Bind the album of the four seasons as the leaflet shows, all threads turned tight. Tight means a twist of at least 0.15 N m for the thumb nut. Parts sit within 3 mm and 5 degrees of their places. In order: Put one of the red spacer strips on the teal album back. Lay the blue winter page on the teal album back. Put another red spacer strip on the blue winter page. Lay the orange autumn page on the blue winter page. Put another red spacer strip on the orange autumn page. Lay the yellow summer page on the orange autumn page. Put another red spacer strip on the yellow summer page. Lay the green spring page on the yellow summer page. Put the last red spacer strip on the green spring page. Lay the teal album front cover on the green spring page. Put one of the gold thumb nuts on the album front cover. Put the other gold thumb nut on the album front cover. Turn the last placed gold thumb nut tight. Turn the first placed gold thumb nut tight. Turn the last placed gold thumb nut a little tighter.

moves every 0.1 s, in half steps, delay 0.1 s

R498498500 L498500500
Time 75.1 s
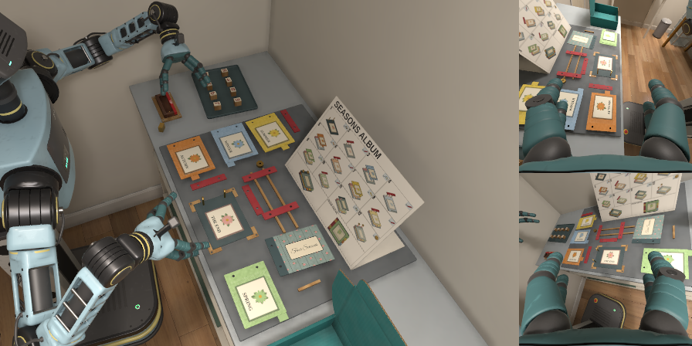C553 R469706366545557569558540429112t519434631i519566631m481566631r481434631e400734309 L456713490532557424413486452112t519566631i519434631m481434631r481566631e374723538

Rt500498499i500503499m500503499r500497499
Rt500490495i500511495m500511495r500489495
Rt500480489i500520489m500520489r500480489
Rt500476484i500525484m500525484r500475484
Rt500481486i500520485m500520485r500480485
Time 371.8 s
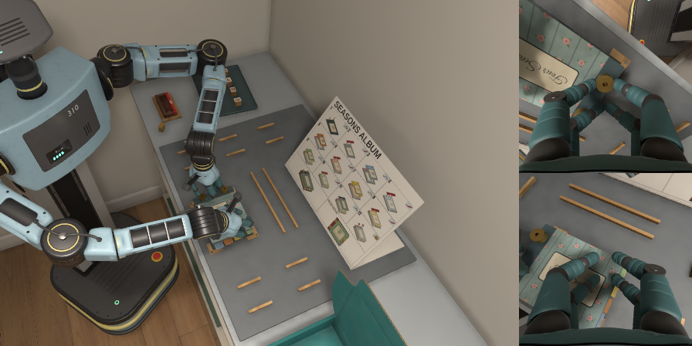C553 R500767406539577551579500439017t519484631i519517631m481516631r481484632e406713357 L473770434500600499416500554018t519517631i519482631m481492628r481507628e474704509

Rm500503501
Li500510497
Lt500493498i500511497m500501500r500499500
Lt500492497i500512496m500502499r500498499
L500500498500504500500i500513496m500503499e502490498
L503500496500520500500i500512496m500501500e503490496
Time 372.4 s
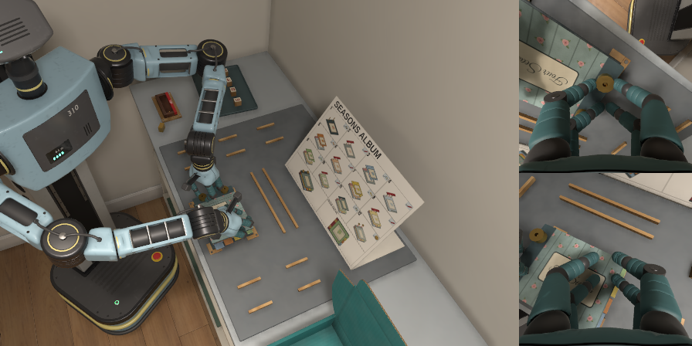C553 R500767406540577551579499439017t519484631i519517631m481516631r481484631e406713357 L473770434500600499416501555018t519517631i519482631m481492628r481507628e474704509

L505500495500538500500
L505498493500552500500
L505500493500556500500
L505500495500542500500
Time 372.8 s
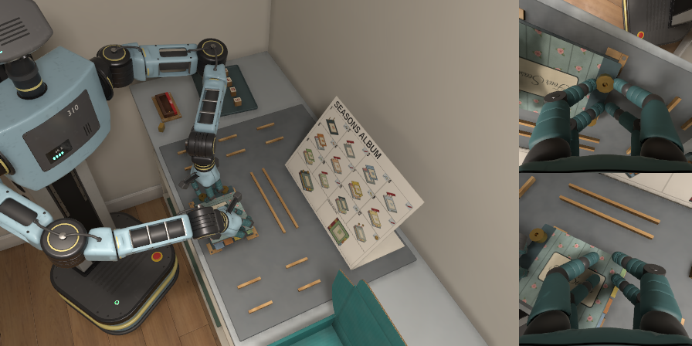C553 R500767406540577551579499439017t519484631i519517631m481516631r481484631e406713357 L474770433500600499431501572018t519517631i519482631m481492628r481507628e474703509

L503500496500524500500
hold
hold
hold
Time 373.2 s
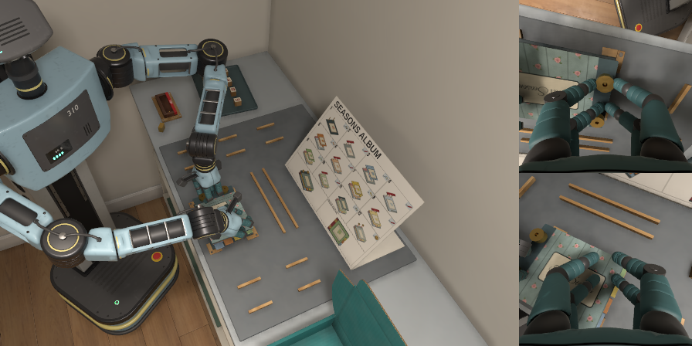C553 R500767406540577551579499439017t519484631i519517631m481516631r481484631e406713357 L474770432500600499442501581019t520517631i519482631m481492628r481507628e474703508

hold
hold
hold
hold
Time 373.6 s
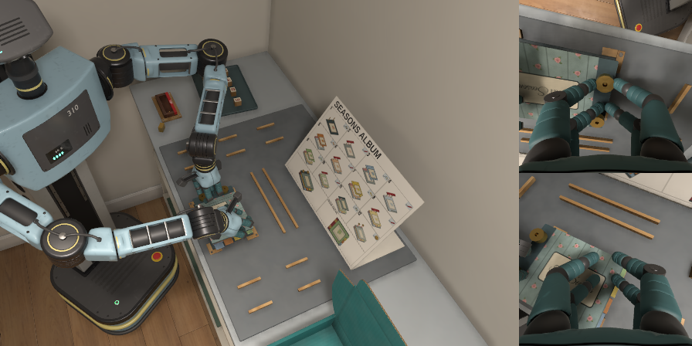C553 R500767406540577551579499439017t519484631i519517631m481516631r481484631e406713357 L474770432500600499442501581018t520517631i519482631m481492628r481507628e474703508

hold
Li501512496
Li501512496
Li501512496
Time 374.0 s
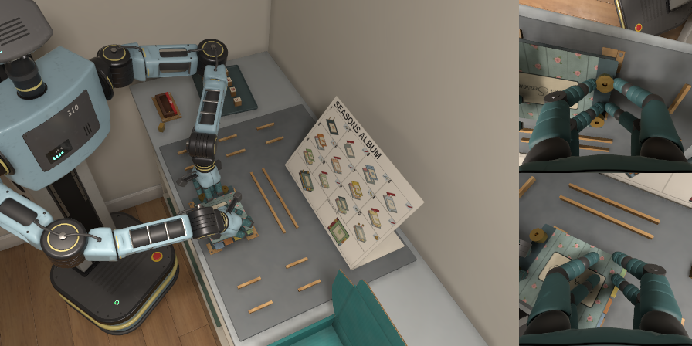C553 R500767406540577551579499439017t519484631i519517631m481516631r481484631e406713357 L474770432500600499442501581018t520517631i519482631m481492628r481507628e474703508

Rm500503501 Li502512496
L500500498500510500500i502512496
L501500496500526500500i502512496
L501500494500530498500i502512496
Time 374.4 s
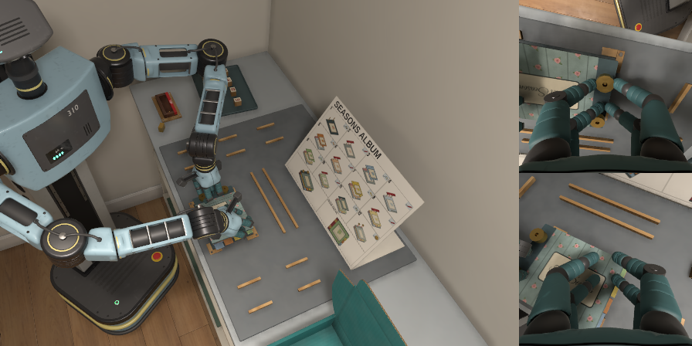C553 R500767406540577551579500439017t519484631i519517631m481516631r481484631e406713357 L474770432500600499444501583018t520517631i519482631m481492628r481507628e474703508

L501500496502522498500i502512496
Li502512496
L500500500500504500500i502513496
Li502513495m500502499
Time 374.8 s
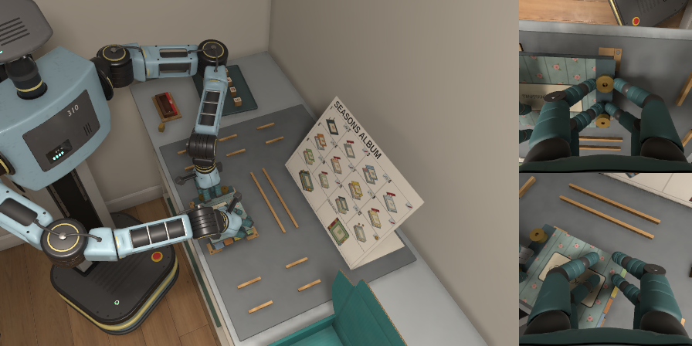C553 R500767406540577551579500439017t519484631i519517631m481516631r481484631e406713357 L475770432501600500454500589019t520517631i519482631m481492628r481507628e475703507

Rr500499501 Li502513495
Li502513495
Li502513495
Li502513495r500498499
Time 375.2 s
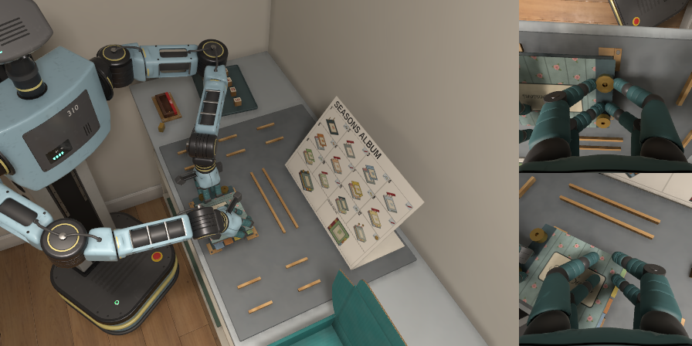C553 R500767406540577551579500439017t519484631i519517631m481516631r481484631e406713357 L475770432501600499454501589019t520517631i519482631m481492628r481507628e475703507

L500500498500506500500i502514495
Rm500502502 L501500496500520500500i503514495m500502499
L501500494500532500500i503514495
Lt498491497i503514495
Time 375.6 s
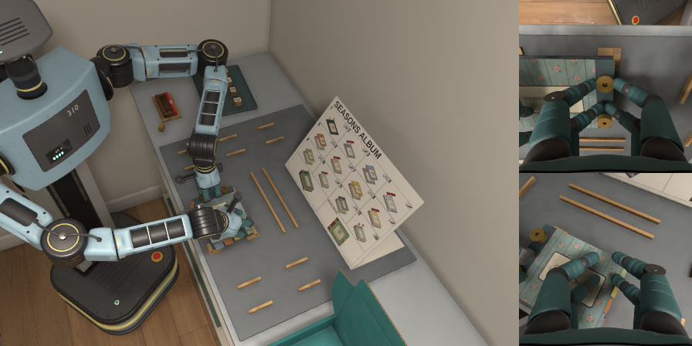C553 R500767406540577551579500439017t519484631i519517631m481516631r481484631e406713357 L475770432501600499460501592019t520517631i519482631m481492628r481507628e475703507

L501500496500514500500i503515494m500503499r500497499
Li503516494
Lt499490497i503516494
Li503515494
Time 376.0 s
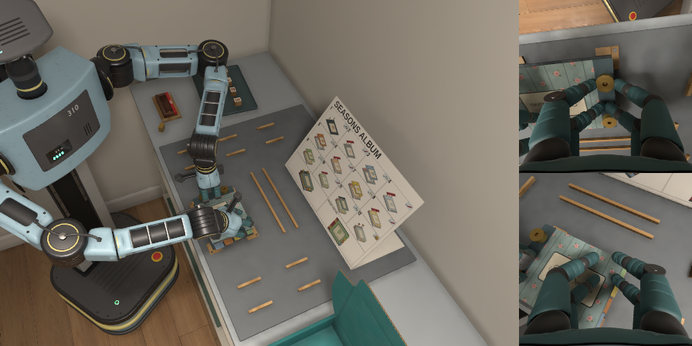C553 R500767406540577550579499439017t519484631i519517631m481516631r481484631e406713357 L475770431500600499468501595019t518517631i519482631m481493628r481506628e475703507

Li503515495
Rm500503501 L496498499i503514495m500502499
Lt500491497i503514495r500498499
Li503513495m500501499r500499499
Li503513496m500501500r500499500
Lt500492498i503513496
Li503513496
Li503513495
Lt500493498i502512496m500499500r500501500
Lt500494498i502510497m500498501r500502501
Lt500496498i502508497m500496501r500504501
L498500498502508500500t500496499i502506498m500495502r500505502
L499500496502520500500i502507498m500496501
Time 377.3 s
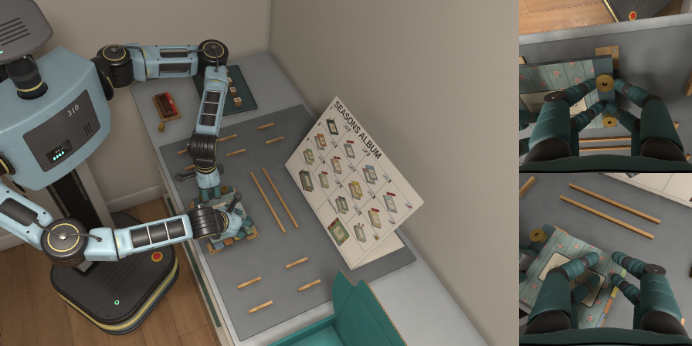C553 R500767406539577551579500439017t519484631i519517631m481516631r481484631e406713357 L475770431501600499468501595020t519517631i519481632m481490629r481509629e475703507

Rm500503501 L499500496500526500500t500493498i502511496m500501499r500499499
L497500495t500492497i502514495m500506498r500494498
Li502513495m500505498r500495498
Li502513496
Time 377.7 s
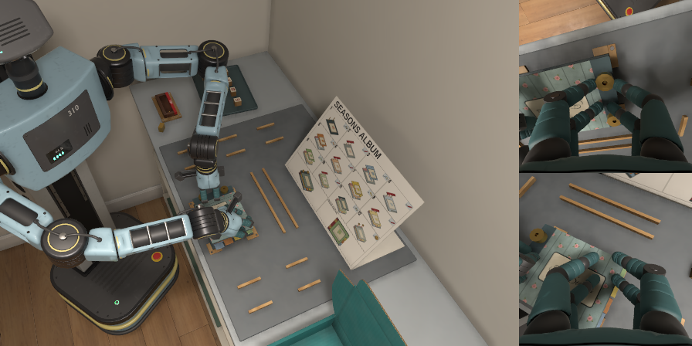C553 R500767406539577551579500439017t519484631i519517631m481516631r481484631e406713357 L476770431501600499479501598018t519516631i519482631m481491628r481508628e475703506

Lt500494498i502512496
Li502511496m500499500r500501500
Li502511496
Li501511496
L496500499500504502500i501512496
L496500497502516502500t500493498i501513496m500501500r500499500
L497500495502526500500i501513495m500502499r500498499
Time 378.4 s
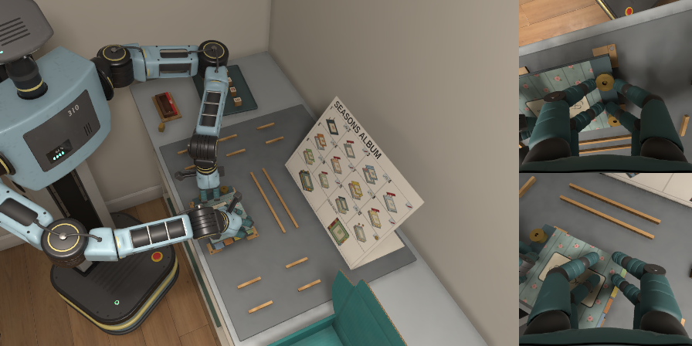C553 R500767406539577551579500439017t519484631i519517631m481516631r481484631e406713357 L476770431500600499481501598018t519516631i519482631m481491628r481508628e475703506

L497500495500522500500i501514495
Li501513496m500501500
Lt500494498i501512496
Li501512496m500500501r500501500
